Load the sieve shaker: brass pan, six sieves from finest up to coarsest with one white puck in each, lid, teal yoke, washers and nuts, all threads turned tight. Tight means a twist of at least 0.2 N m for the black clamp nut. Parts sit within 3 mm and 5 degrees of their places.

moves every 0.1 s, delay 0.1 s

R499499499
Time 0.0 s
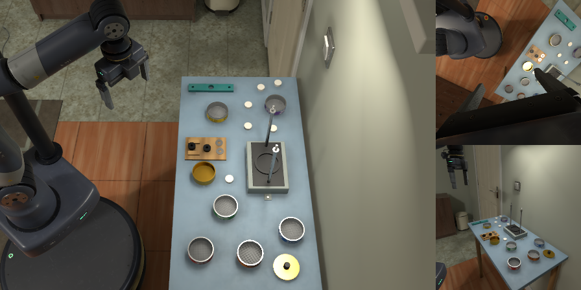C557 R449712426500600500566501575110e374678399

B501502503
B505507512
B510513525
B515520537
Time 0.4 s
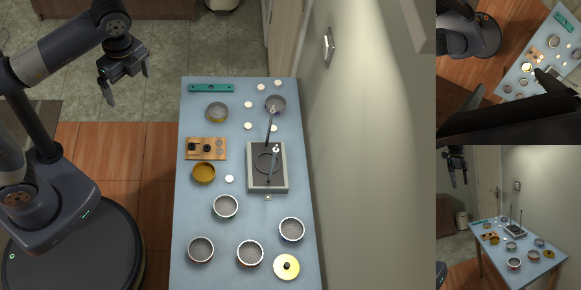C557 R451712431500600500563500578110e378678400

B519526547
B522531556
B525535564
R500500500 B527539570
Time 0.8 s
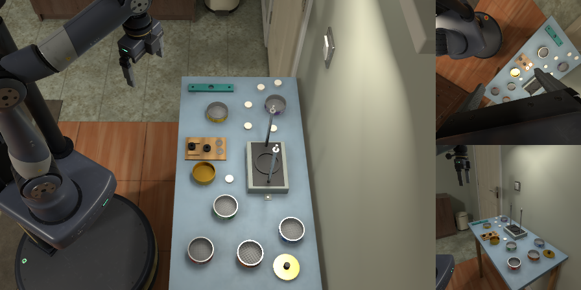C557 R461712451500600500549501587110e394678409

B528541574
B528541574
B528541574
B527540573
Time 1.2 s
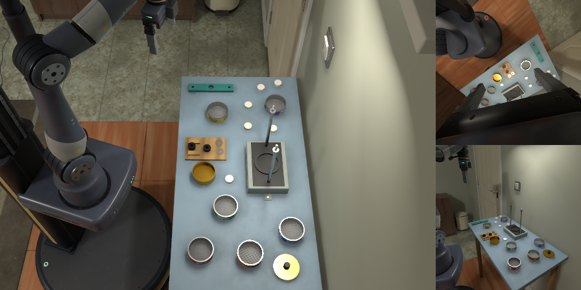C557 R469712481500600499528501596110e413678425

B525537567
B523533559
B520529552
B517523543
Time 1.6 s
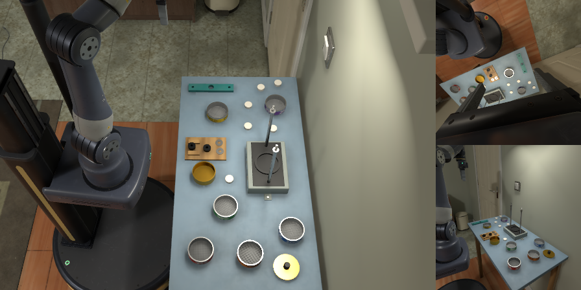C557 R470712507500600499509501600110e425678441

B513517532
B508510519
hold
hold
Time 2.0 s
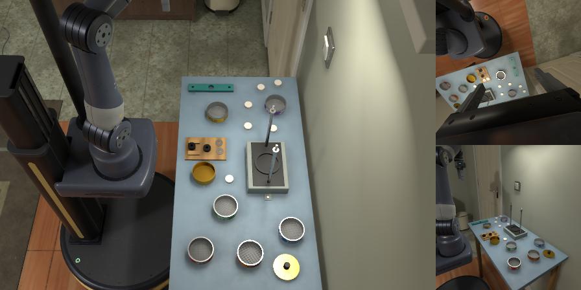C557 R469712516500600499503501600110e429678447

R499498498500500500480 B500500500
R500493499
R501489497501499500500
R503495490501497500500
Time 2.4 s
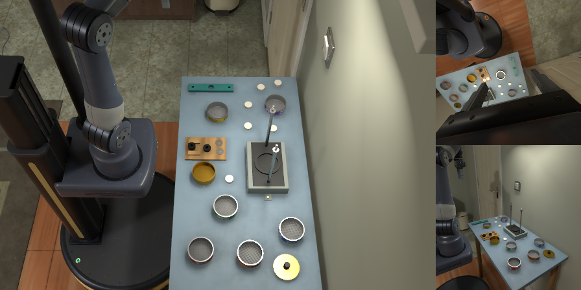C557 R469710516500600500502500600090e429678447

R505506482501495500500
R507519474500493500500
R508529467500491500500
R509534464500489500500
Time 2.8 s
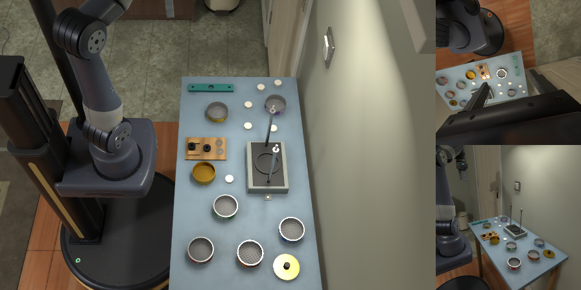C557 R472717505499600500492500600090e424678439

R510536462500489499500
R510537462500489499500
R510536463500489500500
R510536464499490500500
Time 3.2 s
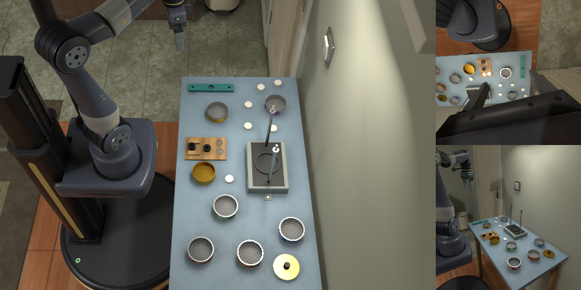C557 R476734489499600501475499597090e416678431

R510537463499490499500
R510536463500489499500
R510535464500489499500
R510535464499489499500
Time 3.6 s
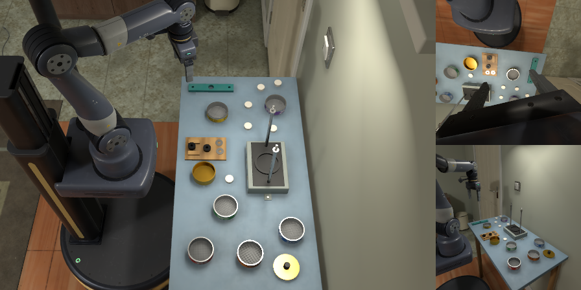C557 R481751473500600501459499591090e410679429

R510536464499490500500
R510536464499490500500
R511536464499489499500
R511537463500489499500
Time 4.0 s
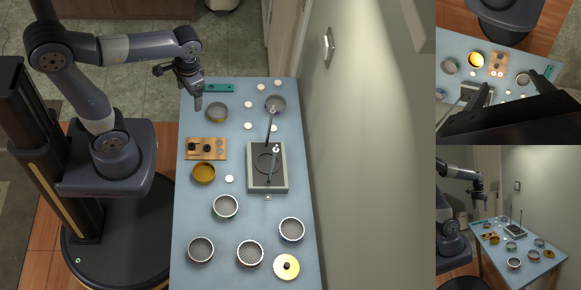C557 R485767458500600500444500583090e410679433

R510536463500490500500
R511537463499489500500
R511536464499489499500
R511536463499489499500
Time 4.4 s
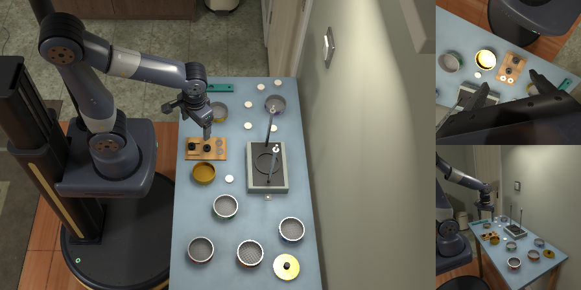C557 R489783442499600501431499573090e420678437

R510536464499490499500
R510538467499491500500
R508537473499492500500
R505530484
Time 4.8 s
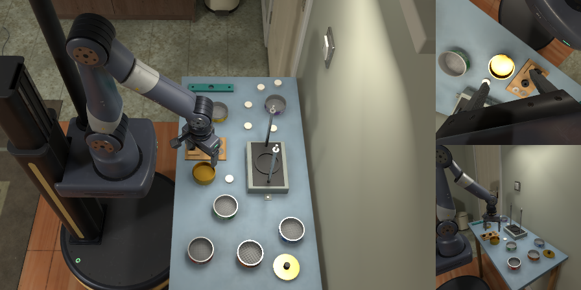C557 R493800428499600501422499562090e438679436

R502520494500498499500
R501510499
hold
hold
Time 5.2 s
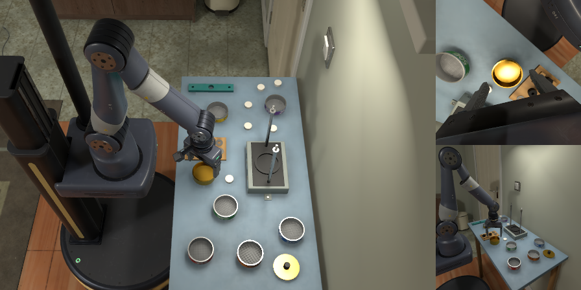C557 R493805426500600501421500561090e443680435

hold
R501505499
R501512498499500500500
R500519498
R500523499
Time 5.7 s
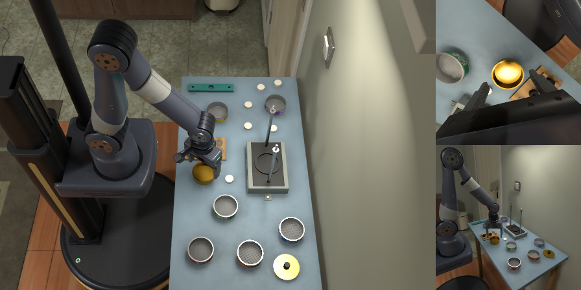C557 R494809426500600500421500561090e448681434

R500520499
R499512499
hold
R500501500
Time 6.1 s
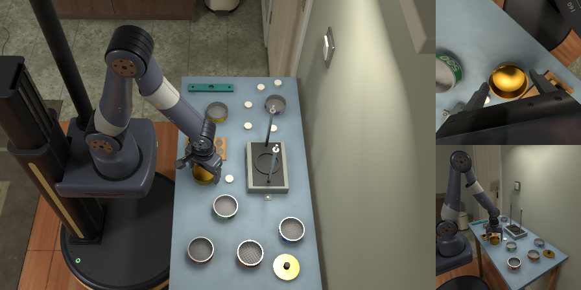C557 R494816426500600500421500561090e455683433

hold
hold
R500499500500500500476
hold
hold
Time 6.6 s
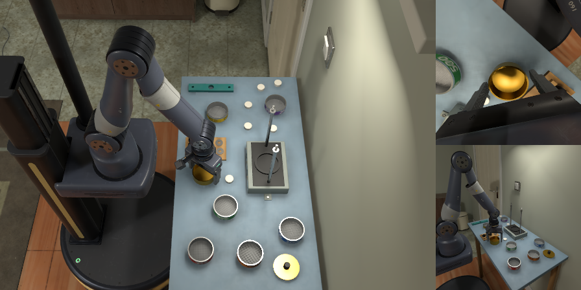C557 R494816426500600500421500561083e455683433

R499500499
hold
hold
R500499500
R501493500
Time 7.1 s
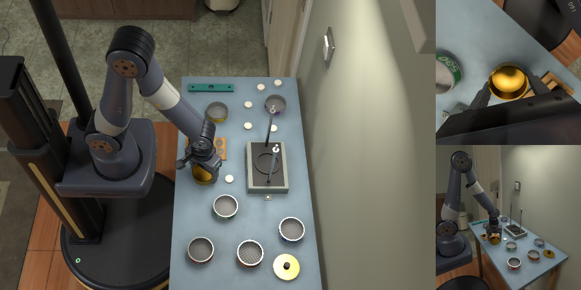C557 R494816426500600500421500561075e455683433

R503484500
R510472502
R518464504
R526461505
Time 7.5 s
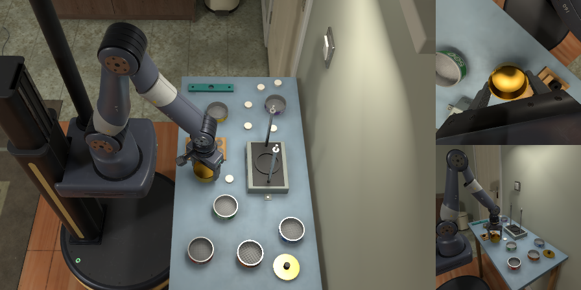C557 R497807426500600500421500561075e447681434

R531460505
R532461505
R532461506
R532462506
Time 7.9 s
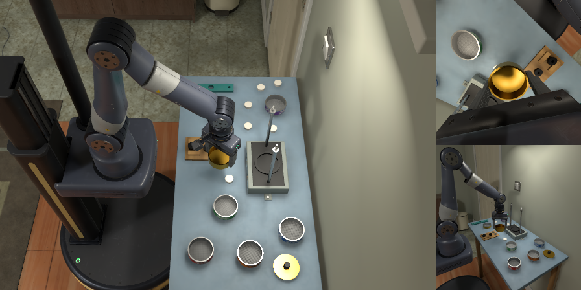C557 R510790429500600500421500561075e444680436

R533462505
R536466504
R539472504
R544484503
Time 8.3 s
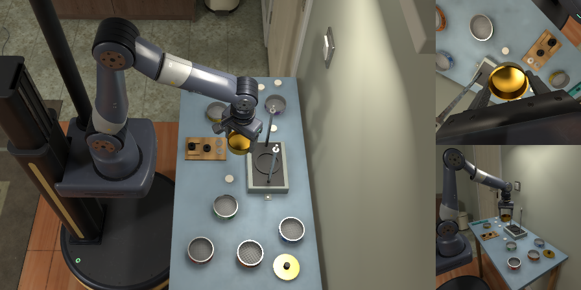C557 R526774431500600500421500561075e451682436

R545497501
R536513499
R524526499500501499500
R512539499
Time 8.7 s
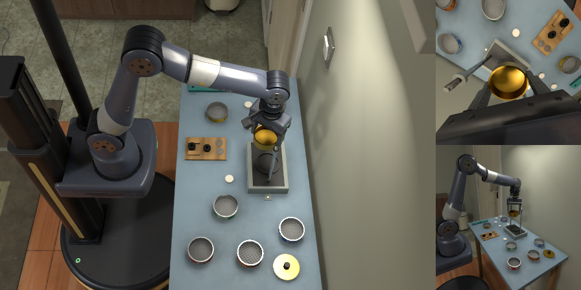C557 R543775431499600500421500561075e466688436

R503546499
R498546499
R498543499
R499529500
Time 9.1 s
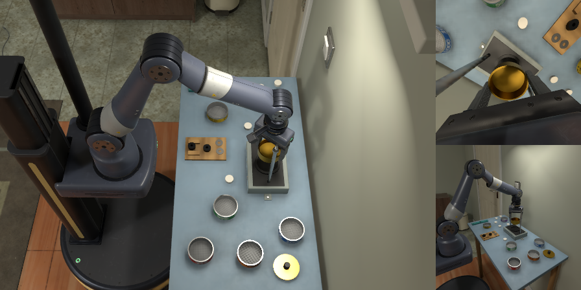C557 R545795431500600500421500561075e475693435

R499517500
R498507500
hold
hold
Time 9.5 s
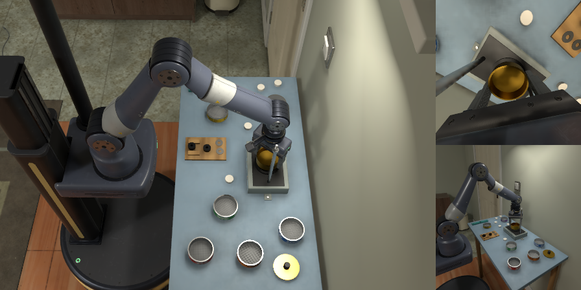C557 R545802431500600500421500561075e477695435

hold
hold
hold
hold
R499499499
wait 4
R500501499
R500503498
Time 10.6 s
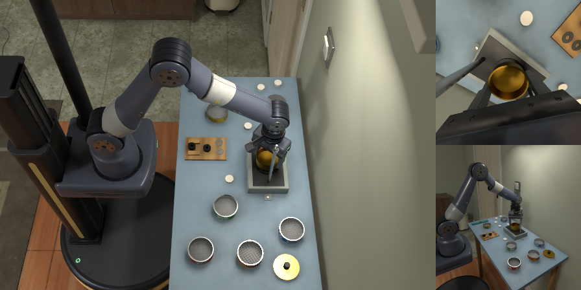C557 R545802431500600500421500561075e477695435

R499504499
R499504500
R500504500
R499504499
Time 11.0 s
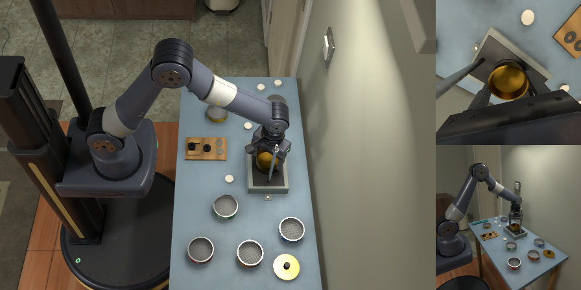C557 R545804431500600500421500561075e478696435

hold
hold
R499499500
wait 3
R500499499500500500515
hold
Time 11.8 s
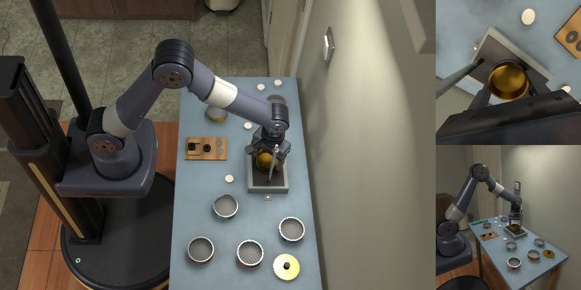C557 R545805431500600500421500561075e478696435

hold
R499500500
R499497500
R499489500
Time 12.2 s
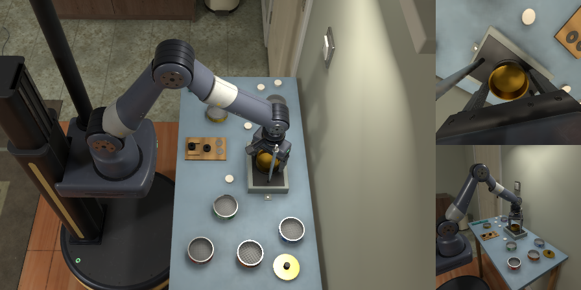C557 R545805431500600500421500561090e478696435

R499478500
R499464499
R499453499
R499447500
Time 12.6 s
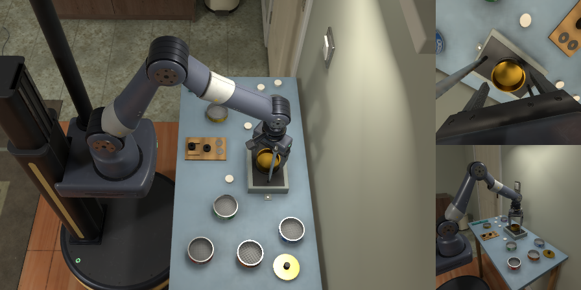C557 R545793431500600499421500562090e471691435

R499447500
R500446500
R500450502
R501453509
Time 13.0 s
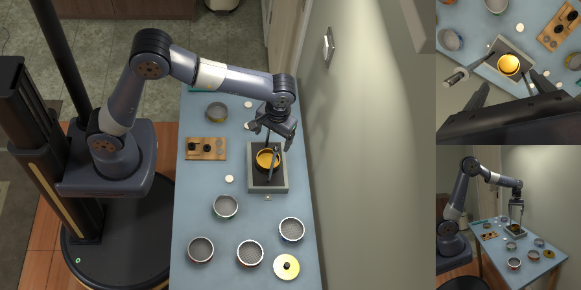C557 R545769431500600499421500562090e464687436

R503465518
R505484530
R507503539501500500500
R508517543
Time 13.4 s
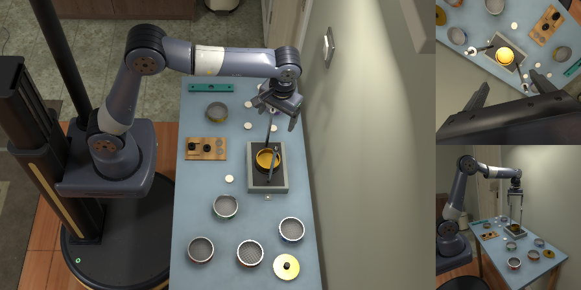C557 R547758441500600499421500562090e465687440

R508525544
R508529544
R508529543
R508528544
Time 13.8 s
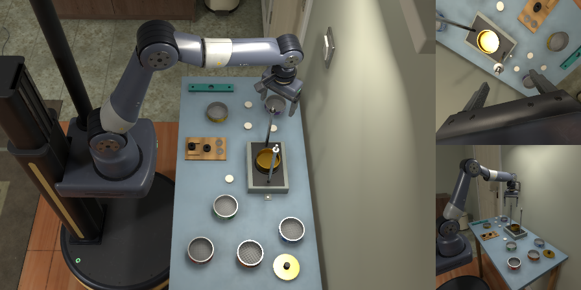C557 R551769461500600500421500562090e472692448

R507528543
R507528543
R507529543
R507531540
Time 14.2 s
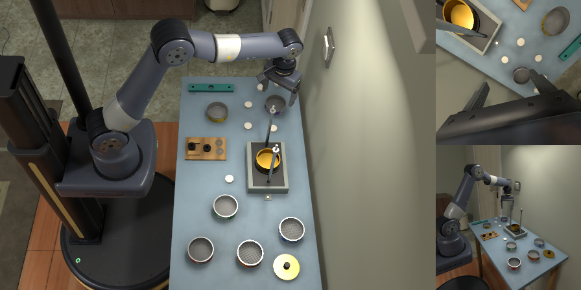C557 R555782480500600500421500562090e479699457

R506536536
R504539526
R502539516
R501530507
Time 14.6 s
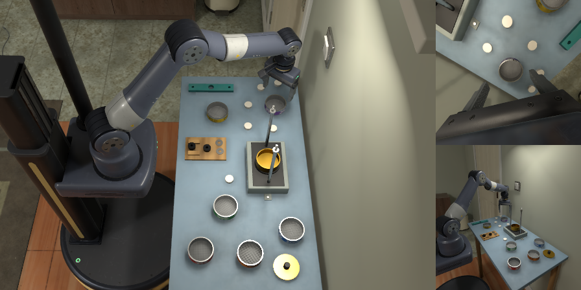C557 R558798495500600500421500562090e487709465

R500517501
R499507499
hold
hold
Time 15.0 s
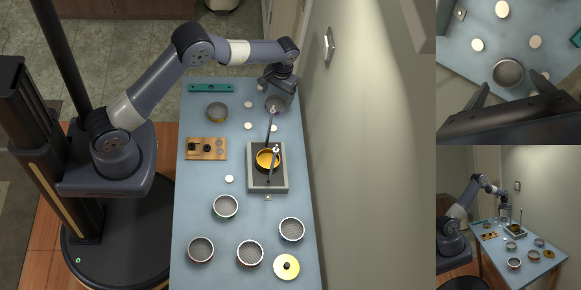C557 R558806496500600500421500562090e488711466

hold
hold
R499504499
R499510498
R500517498
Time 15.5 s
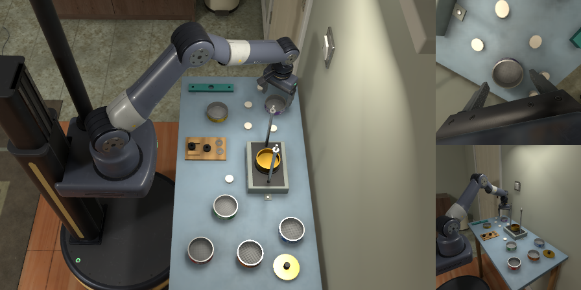C557 R558807496500600500421500562090e489711466

R500521498
R499517499
R499509499
R499503499
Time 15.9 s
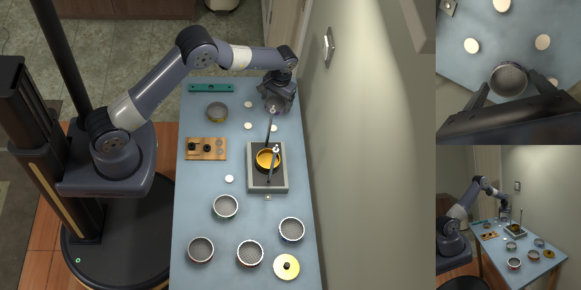C557 R558815495500600500421500562090e491714467

hold
hold
hold
R499499499500500500476
hold
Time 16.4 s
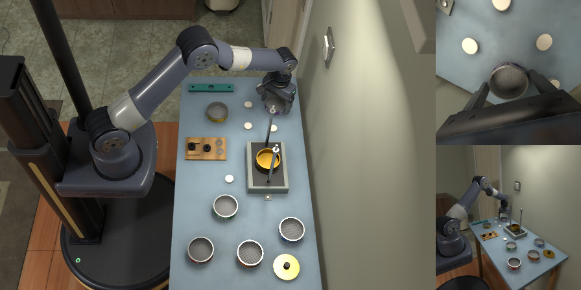C557 R558816495500600500421500562090e491715467

hold
hold
hold
hold
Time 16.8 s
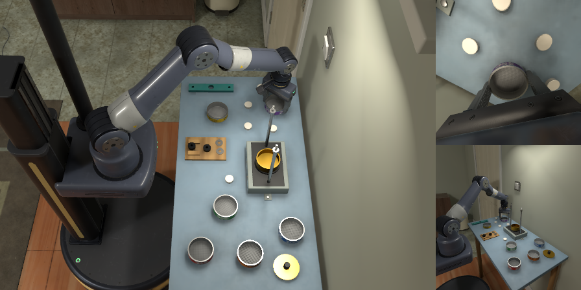C557 R558816495500600500421500562075e491715467

R499495500
R499487499
R496475496
R491463490
R484459481
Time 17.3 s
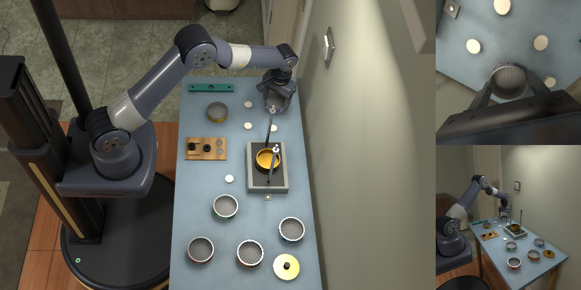C557 R557808494500600500421500561075e487709465

R477463472
R472471467
R469473465
R468475463
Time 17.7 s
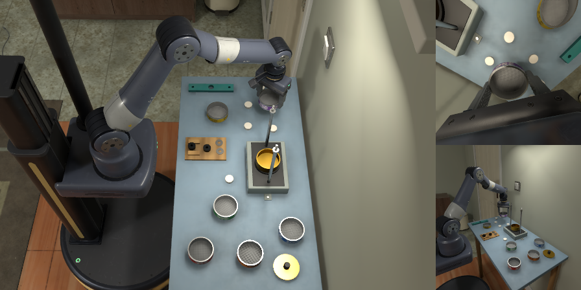C557 R547793482500600500421500562075e474695456

R469477464
R469476463
R469476464
R469476463
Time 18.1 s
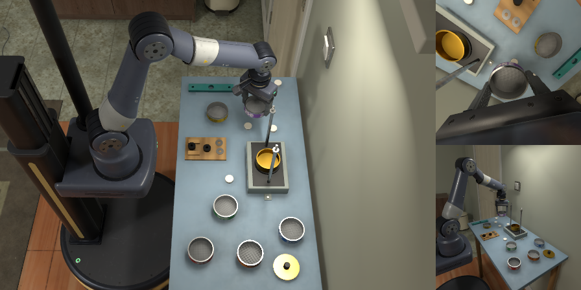C557 R533783466500600500421500562075e458685446

R471477462
R479477460
R493480460
R512486462
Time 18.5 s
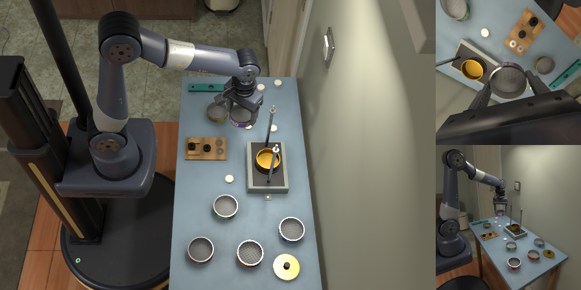C557 R522773450500600501421500562075e446680440

R531492466
R541499471
R542505475
R535515480
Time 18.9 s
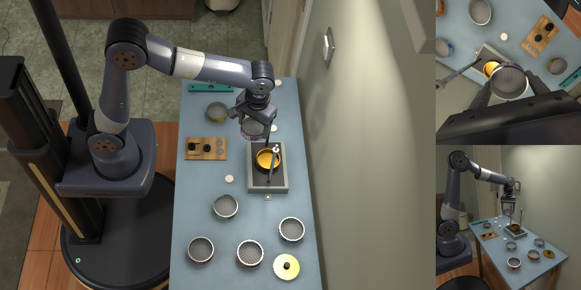C557 R536771436499600500421499561075e459685437

R523529487
R513540494
R504545498
R500538500
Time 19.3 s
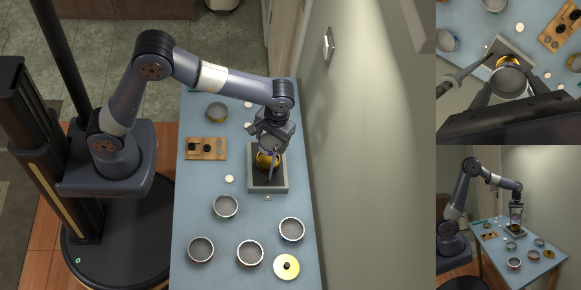C557 R545785431499600500421499562075e471691435

R499526500
R499513500
hold
hold
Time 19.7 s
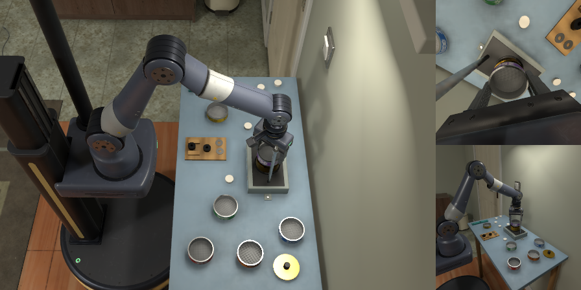C557 R545795431500600500421500562075e474693435

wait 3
R499500499
R499502499
R499503500
R499503500
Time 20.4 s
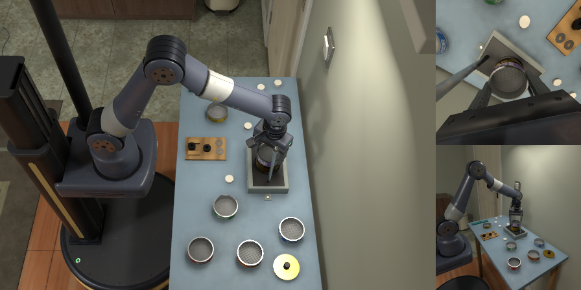C557 R545796431500600500421500562075e474693435

R499503500
R499504499
R499504499
R499503500
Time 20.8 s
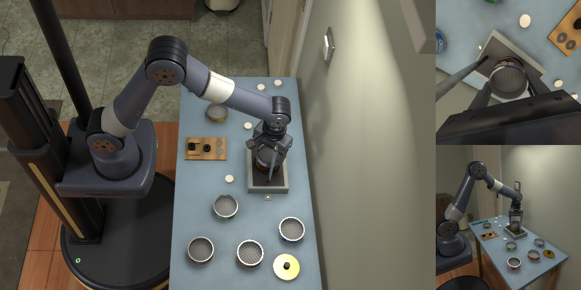C557 R545797431500600500421500562075e475693435

R499502500
hold
hold
R499500500500500500515
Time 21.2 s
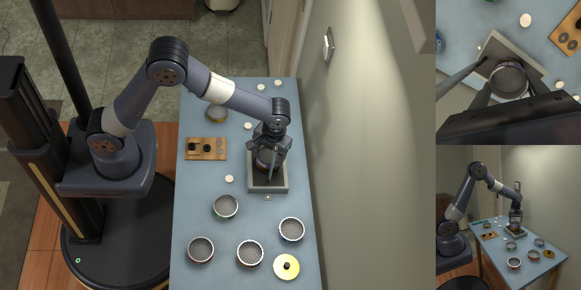C557 R545798431500600500421500562075e475693435

hold
hold
hold
R499498499
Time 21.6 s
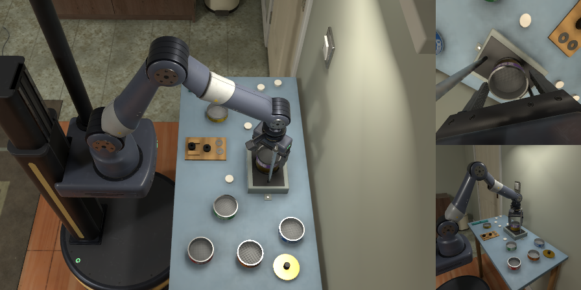C557 R545798431500600500421500562090e475694435

R499492499
R500482500
R500468500
R499457500
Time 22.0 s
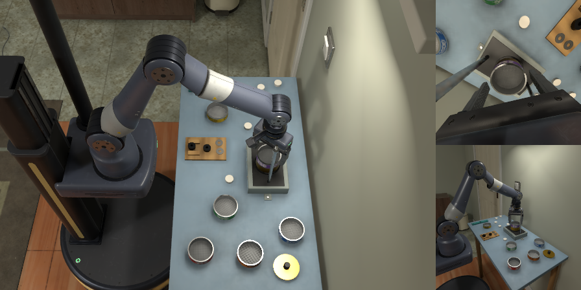C557 R545791431500600500421500562090e472691435

R499452499
R500449500
R500448502
R500450505
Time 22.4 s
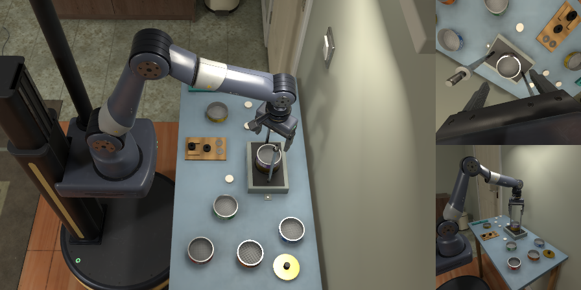C557 R545768431500600500421500562090e464687436

R502459514
R505471525
R508488537
R510503544
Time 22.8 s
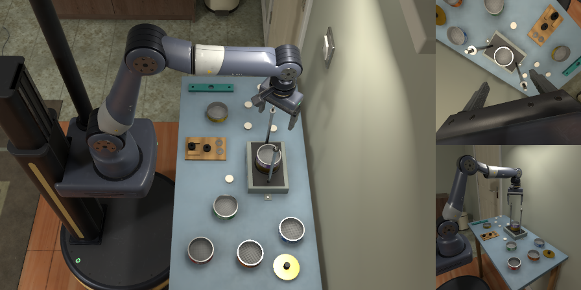C557 R548755442500600500421500562090e464687439

R510515547
R509522544
R508528540
R507535536
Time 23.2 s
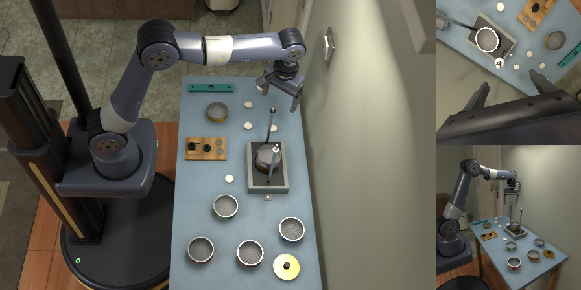C557 R552765461500600500421500562090e471691447

R505541527
R504545520
R502548512
R500550505
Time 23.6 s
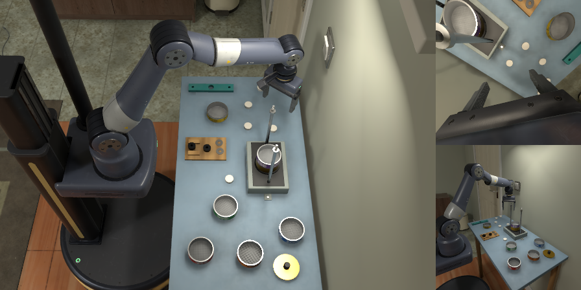C557 R554785471500600500421500562090e478697452

R499548501
R499545500
R499533499
R499521499
